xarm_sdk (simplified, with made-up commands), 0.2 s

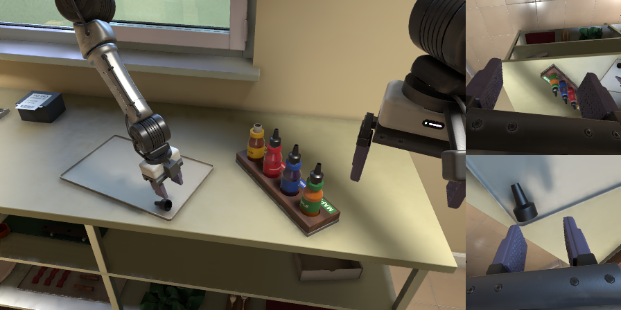R 268 -254 81, -9 14 -99, -97 22 12, 48. L 483 234 457, 0 0 -100, 0 -100 0, 94. Base. Camera 849 169 718, -74 -31 -60, -40 92 2
right.set_servo_cartesian([268.2, -253.9, 81.2, 173.0, 6.4, -103.5])
right.set_gripper_position(437)
left.set_servo_cartesian([482.7, 233.6, 457.3, 180.0, 0.0, 0.0])
left.set_gripper_position(850)
base.move(0.0, 0.0, 0.0)

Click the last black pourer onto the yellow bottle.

right.set_servo_cartesian([279.5, -265.5, 75.4, 178.6, 7.8, -99.4])
left.set_servo_cartesian([482.5, 233.6, 457.0, 180.0, 0.0, 0.0])
base.move(0.0, 0.1, 0.0)
